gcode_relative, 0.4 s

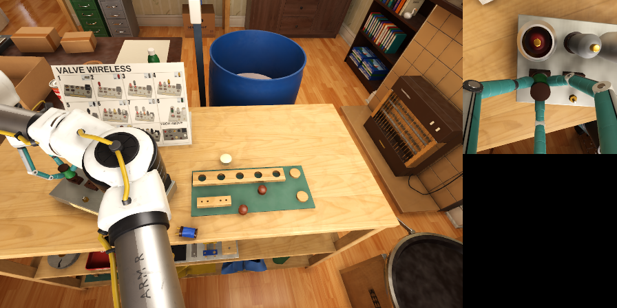R 721 -71 113, -3 0 -100, -95 -30 3, 22, tips 0 -17 198, 15 9 199, -16 9 199. Base. Camera 185 -302 674, 50 -33 -80, -50 -87 4

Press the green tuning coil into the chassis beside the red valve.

G91 G1 X-0.2 Y0.0 Z-13.0 A0.0 B0.0 C0.0 S7.1
